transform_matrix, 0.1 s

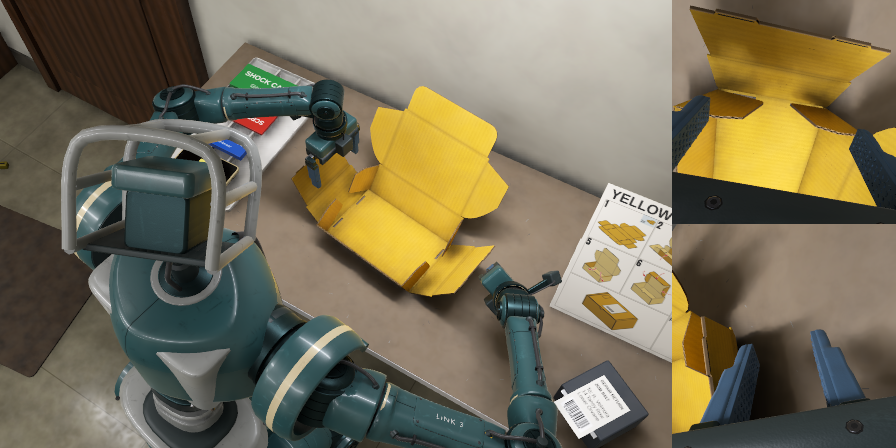R 526 -275 85, 56 42 -72, 0 -87 -50, 42. L 502 146 143, 3 -2 -100, 100 -3 3, 110. Base. Camera -171 -498 1366, 38 37 -84, 65 -76 -4
right matrix: 0.830 0.000 0.557 0.526 -0.280 -0.865 0.416 -0.275 0.482 -0.501 -0.719 0.085; gripper: 0.042
left matrix: 0.031 0.999 0.027 0.502 0.999 -0.030 -0.021 0.146 -0.020 0.028 -0.999 0.143; gripper: 0.110
base: 0.000 0.000 0.000

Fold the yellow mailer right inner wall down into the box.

right matrix: 0.830 -0.001 0.558 0.526 -0.280 -0.866 0.415 -0.275 0.482 -0.500 -0.719 0.085
left matrix: -0.005 1.000 0.014 0.502 1.000 0.005 -0.009 0.143 -0.010 0.014 -1.000 0.140
